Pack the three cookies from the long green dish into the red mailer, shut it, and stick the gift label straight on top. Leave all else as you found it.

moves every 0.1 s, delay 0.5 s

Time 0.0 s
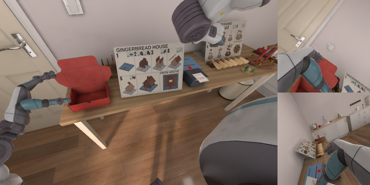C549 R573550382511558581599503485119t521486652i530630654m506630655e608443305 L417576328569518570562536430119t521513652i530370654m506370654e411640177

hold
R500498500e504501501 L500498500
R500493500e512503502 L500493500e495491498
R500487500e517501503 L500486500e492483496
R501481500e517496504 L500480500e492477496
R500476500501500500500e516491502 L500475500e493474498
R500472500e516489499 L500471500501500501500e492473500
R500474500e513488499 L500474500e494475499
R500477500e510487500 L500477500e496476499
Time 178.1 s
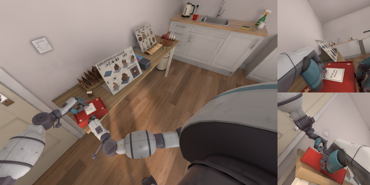C549 R420672337451559564465419547000t521551653i530565655m506564654e572650301 L401662363549576542481556420000t529446600i525438654m508446593e377621211

L511504486
Ri500498499 L511504486i500503499
L510504487
L509503489e497498490
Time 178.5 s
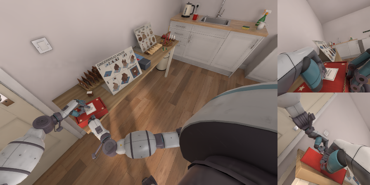C549 R420672337451559564465419547000t521551653i530565655m506564654e572650301 L404663358549576542481556420000t529445600i525438654m508446593e375621205

L508503492i500504499e497498493
L505503494
hold
Li501505498
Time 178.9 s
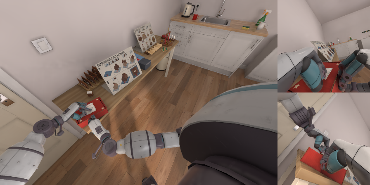C549 R420672337451558564465419547000t521551653i530566655m506564654e572650301 L409663352549577542480556420000t529446600i526440654m508446593e375621200

hold
Li501506498
L501504499i500504499
Li501505498
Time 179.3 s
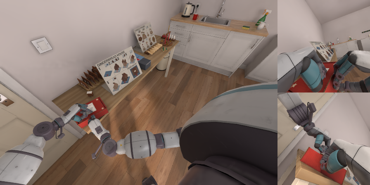C549 R421671337451558564465419547000t521551653i530566655m506564654e572650301 L411662349549577542480556420000t529446600i526439654m508446593e374619196

Li501506498
R499499501
hold
hold
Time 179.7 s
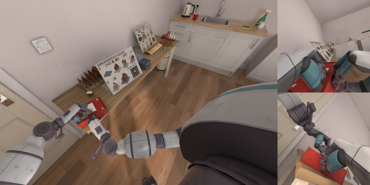C549 R421671337451558564465419547000t521551653i530566655m506564654e572650301 L411662349549577542480556420000t529445600i526439654m508446593e374620196

hold
L501497499
L500489499i501506498
L495478496
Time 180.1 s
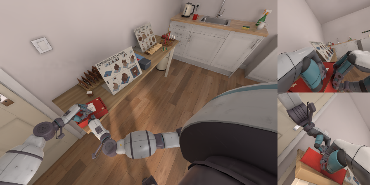C549 R420671337451559564465419547000t521551653i530565654m506564654e572650301 L411662349549577542480556420000t529446600i526440654m508446593e374620196

Rt500502499 L489470491499499500500i500499500
R499501504 L478468482495496500500e475464481
R498501509 L470468473492494499500e469452474
R498500513 L464470467490492499500i500498501
R498502512 L462474464488491499500
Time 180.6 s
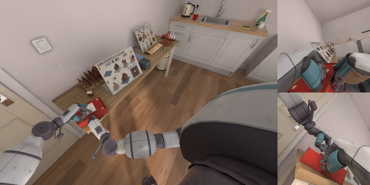C549 R420671337451558564465419547000t521551653i530565654m506564654e572650300 L412659348549577541480556419000t529446600i526442653m508446593e373618195

R497500512 L461471465488490499500i500499500
R497500512e497497508 L462472465488490499500
R498500511 L468478470489492499500
R500500509 L476484478491494499500i499499500
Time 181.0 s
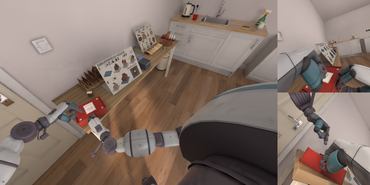C549 R420671340451558564465419546000t521551653i530565654m506564654e571650302 L401646340546580538486549414000t529446600i526441653m508446593e363604188

R506497498 L487491489
R514491488i500499500m500501500 L495497497498499500500
R524483488498500501500t500494500i500507501m499509501 L500500500
R531475496497500502500t500478501i501517502m499522502e531490504
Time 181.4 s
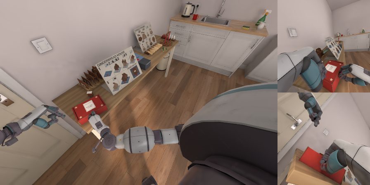C549 R419671345451558564465419546000t521551653i530565654m506564654e570649304 L385634325542585531500534406000t529446600i526441653m508446593e354582174

R534468505496501503500t501469501i501528502m500526501e534485511
R536466512495501504500t500472500i500527499m501519499e536483513
R536465515495501505500t500484499m500515499e537481513
R536464515495501505500e536478513
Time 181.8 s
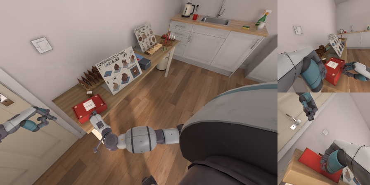C549 R423669343451559564465419547000t521551653i530566655m506565654e573648304 L380631320542587528505528404000t529446600i526441653m508446593e353575168

R536462515495501504500i499502500e536475513
R535465514495501504500t501500500i499500500m500502500e535474513
R528472512496501503500
R520479509497501502500
